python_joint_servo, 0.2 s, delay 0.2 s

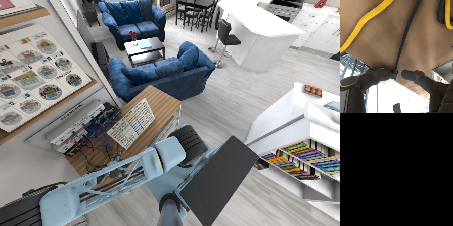R joints -78 73 -21 106 9 27 80, 368 358 832, 10 -47 -88, 92 -29 26, 20, tips 0 -23 158, 30 124 157, 0 21 160, -30 125 157. Torso joints 761. Base. Camera -8 159 1899, 41 -35 -84, -65 -76 0
arm.servo_j([-1.367, 1.277, -0.359, 1.844, 0.150, 0.472, 1.396])
arm.gripper.move(0.020)
arm.move_thumb(0.000, -0.023, 0.158)
arm.move_index(0.030, 0.124, 0.157)
arm.move_middle(0.000, 0.021, 0.160)
arm.move_ring(-0.030, 0.125, 0.157)
torso.move(0.761)
base.move(0.000, 0.000, 0.000)

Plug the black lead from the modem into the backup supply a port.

arm.servo_j([-1.365, 1.287, -0.358, 1.836, 0.150, 0.470, 1.396])
arm.gripper.move(0.021)
arm.move_index(0.030, 0.125, 0.157)
arm.move_ring(-0.030, 0.125, 0.156)
